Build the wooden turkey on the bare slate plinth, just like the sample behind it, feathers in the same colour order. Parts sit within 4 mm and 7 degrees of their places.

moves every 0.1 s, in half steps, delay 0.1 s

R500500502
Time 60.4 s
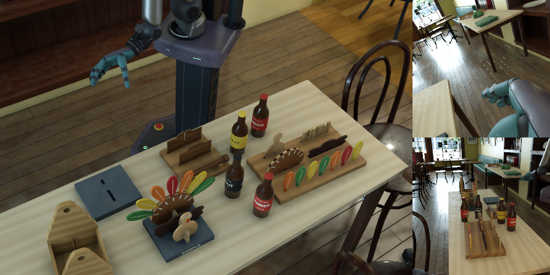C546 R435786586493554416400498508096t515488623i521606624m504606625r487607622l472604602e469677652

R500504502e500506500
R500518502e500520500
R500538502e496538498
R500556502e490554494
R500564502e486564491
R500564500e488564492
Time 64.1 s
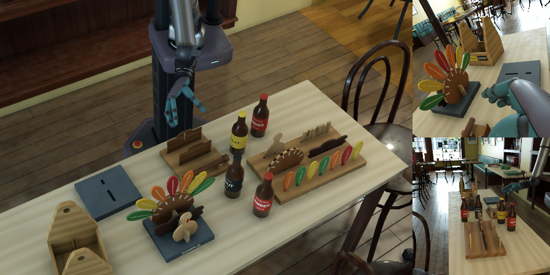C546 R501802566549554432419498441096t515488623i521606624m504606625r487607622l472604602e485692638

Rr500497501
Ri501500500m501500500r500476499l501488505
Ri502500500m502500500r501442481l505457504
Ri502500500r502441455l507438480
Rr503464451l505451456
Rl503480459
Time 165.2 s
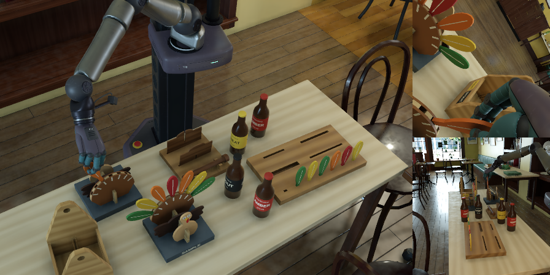C546 R431795501478595480558497419002t515538624i523555625m506554625r490543556l478542551e452722612

R508516509
R513524513
R513526513
R510520510
R505512507
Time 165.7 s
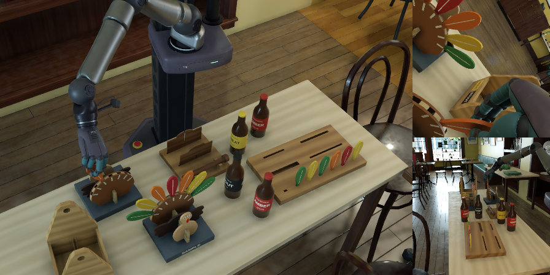C546 R433799502478595480558497419002t515538624i523555625m506554625r490543556l478542551e452722613

Rt501512496i499492497
hold
hold
hold
Rt501509497i499494498m500496498
R502498501t501503499i500498499m500499499
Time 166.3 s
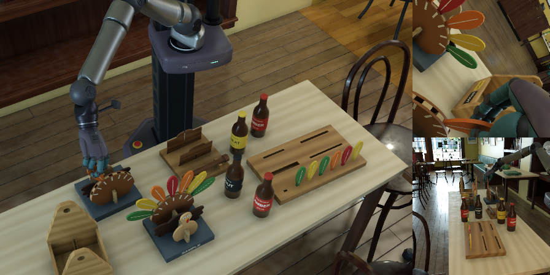C546 R433800503478595480558497419002t515538624i524554625m506554625r490543556l478542551e451722613

Rt500499500i500501500m500501500
R499494502t500497500i500503500m500503500
R494476498t500495500i500505500m500505500
R488456493t500492500i500509500m500509500r500498504l501498503
R492432491t500494500i500507500m500507500r500499503l501497504
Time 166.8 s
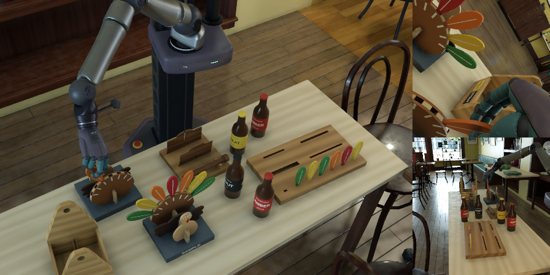C546 R432797502478595480558497419013t514532624i524560625m506560625r490542556l478542551e452722612

R506418492498500499500t501497500r500498506l500499504
R547416499496502499500m500501500l500499502
R586424507492502497500l500500502
R619440518489502494500r500500502
R634452525486502492500r500500502l501500502
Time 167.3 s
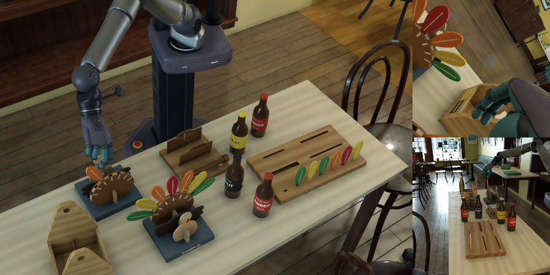C546 R441783501479595477557493418021t515529624i524564625m506564625r490540563l478540556e458714616

R641464528484502488500r500500502
R646472532483502486500r500500502l500500502
R646480532483502486500r500500502l500500502
R646486532483502486500
R646492532487500487500
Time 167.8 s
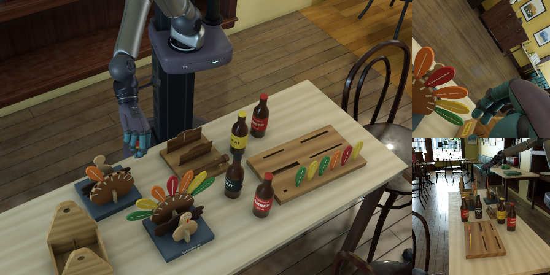C546 R470778506486593467555479419021t515529624i524564625m506564625r490540566l478540559e465703626

R646496532490500487500
R647500530496500486500
R647504530500500487500
R648506529504498488500
R646510529507498488500
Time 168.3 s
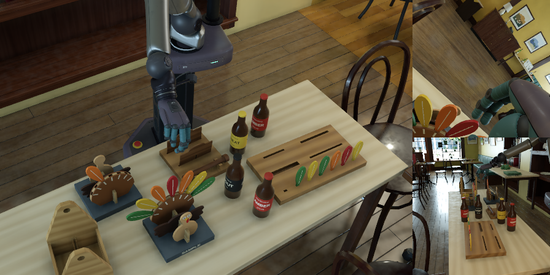C546 R499778511494593464553472420021t515529624i524564625m506564625r490540566l478540559e473699629

R644512528508498486500
R644516528508498486500
R644518528508498483500
R644522528510498485500
R643524526511498483500
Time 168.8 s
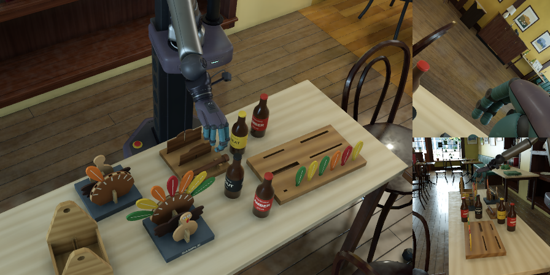C546 R528781517504595470551472419021t515529624i524564625m506564625r490540566l478540559e485697627

R641528525514498483500
R641532525518498484500
R639536524525496484500
R639538524531496484500
R638542523535496485500e591532460
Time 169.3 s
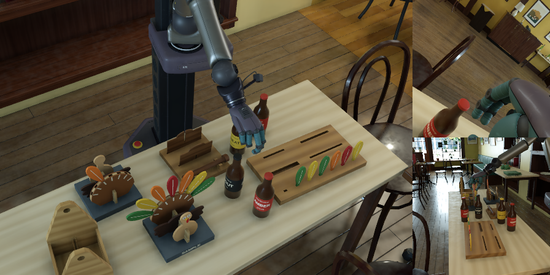C546 R556788522515597483550478416021t515529624i524564625m506564625r490540566l478540559e500700621

R636546521538498481500e589540456
R635552520539498483500
R630560519538498481500
R624568517535498485500
R607574516527500488500
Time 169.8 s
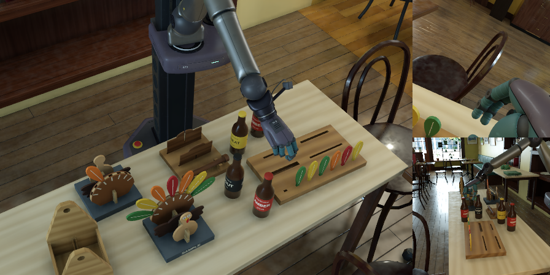C546 R583799526527596509550494413021t515529624i524564625m506564625r490540566l478540559e516709612

R587576513519500492500
R558568510
R533556506
R513536506
R503518502
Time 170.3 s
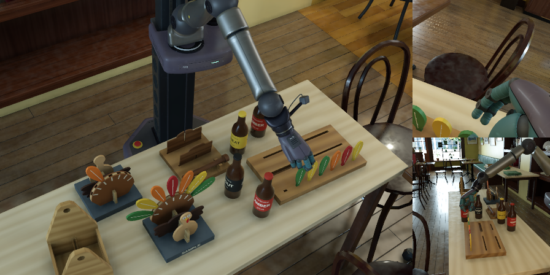C546 R595812528530594517550500413021t515529624i524564625m506564625r490540566l478540559e523718605

hold
hold
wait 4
R496498499
hold
R494498501
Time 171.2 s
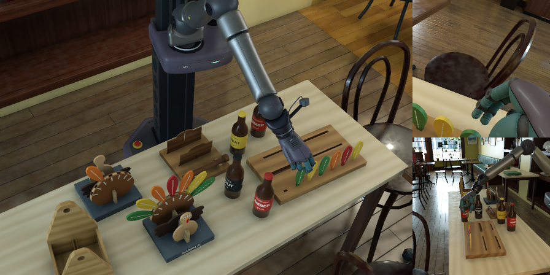C546 R595813528530594517549500413021t515529624i524564625m506564625r490540566l478540559e523718605

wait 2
R497496500
hold
R497500500
R497518500
R497540500t500504500i500496500m500496500
